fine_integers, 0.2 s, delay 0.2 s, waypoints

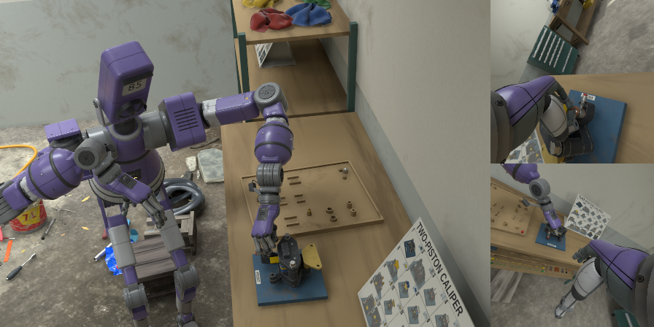R 481 -55 1089, 0 1 -100, 67 74 1, 96, tips 15 -12 123, 21 106 124, 4 106 125, -13 107 122. L 582 270 900, 28 19 -94, -57 82 -1, 0, tips 17 -38 104, 19 -58 107, 6 -44 65, -10 -42 58. Base. Camera 1690 -211 2014, -78 30 -55, 40 91 -7
48106,-5503,108918,-11342,-29275,-108,9600,1496,-1203,12307,2111,10564,12424,396,10633,12532,-1253,10668,12163,58175,26952,90018,-8442,26741,1409,0,1733,-3759,10357,1856,-5774,10667,649,-4418,6542,-983,-4212,5793,0,0,0

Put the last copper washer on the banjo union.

48174,-5520,108938,-11342,-29275,-99,9600,1492,-1201,12307,2112,10562,12425,393,10631,12533,-1256,10666,12164,58037,27098,90070,-8576,26700,1404,1552,1732,-2585,10694,1752,-6802,10772,649,-4325,7377,-982,-4003,6559,22,-26,0
